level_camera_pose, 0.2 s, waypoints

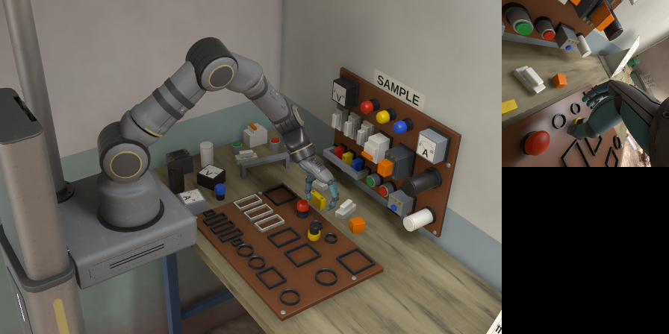R 173 987 1321, -5 99 -9, 79 -1 -61, 49, tips 13 9 104, 17 70 105, 3 71 105. Base. Camera 1081, 0 56 83, 100 0 0
R543747580495599491579499439049t500500500i500500500m500500500 B500500500

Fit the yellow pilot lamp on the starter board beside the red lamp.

R544747578486598483574499433050
